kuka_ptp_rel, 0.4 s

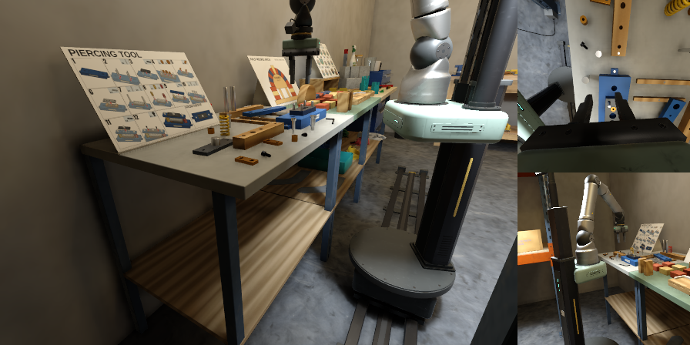R joints -18 15 -4 116 1 49 -62, 457 108 982, 0 -1 -100, 97 -25 0, 41. Torso joints 507. Base. Camera 421 1015 1020, 18 -91 -38, -98 -19 -3

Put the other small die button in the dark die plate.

PTP_REL {A1 -10.32, A2 7.19, A3 2.24, A4 -5.96, A5 -0.47, A6 -1.53, A7 11.06}
